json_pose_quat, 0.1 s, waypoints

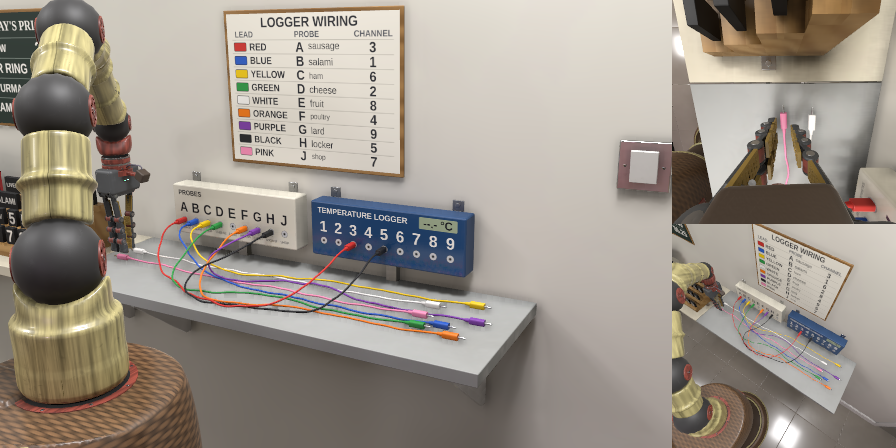R 548 411 45, 0 0 -100, 100 2 0, 22. Base. Camera -637 -837 549, 83 48 -28, 49 -87 -3
{"arm": {"position": [0.548, 0.411, 0.045], "rotation": [0.001, -0.700, -0.714, 0.002], "gripper": 0.022}, "base": [0.000, 0.000, 0.000]}

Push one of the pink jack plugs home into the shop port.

{"arm": {"position": [0.549, 0.409, 0.023], "rotation": [0.002, -0.703, -0.711, 0.003]}, "base": [0.000, 0.000, -0.001]}
